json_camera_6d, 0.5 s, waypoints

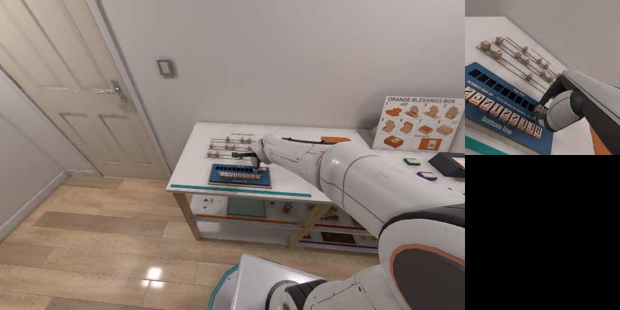R 115 61 771, 2 69 72, 10 -72 69, 8, tips 21 45 177, 22 86 178, 9 64 89, -14 61 79, -31 59 72. Base. Camera 633, 0 -71 -70
{"arm": {"position": [0.115, 0.061, 0.771], "rotation": [-0.995, -0.059, 0.083, 0.100, -0.717, 0.690], "gripper": 0.008, "thumb": [0.021, 0.045, 0.177], "index": [0.022, 0.086, 0.178], "middle": [0.009, 0.064, 0.089], "ring": [-0.014, 0.061, 0.079], "little": [-0.031, 0.059, 0.072]}, "base": [0.000, 0.000, 0.000]}

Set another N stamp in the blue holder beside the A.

{"arm": {"position": [0.117, 0.045, 0.760], "rotation": [-0.995, -0.058, 0.083, 0.099, -0.718, 0.689], "gripper": 0.021, "thumb": [0.021, 0.036, 0.177], "index": [0.021, 0.097, 0.178], "middle": [0.009, 0.063, 0.096], "ring": [-0.014, 0.059, 0.085], "little": [-0.031, 0.057, 0.077]}, "base": [0.000, 0.000, 0.000]}
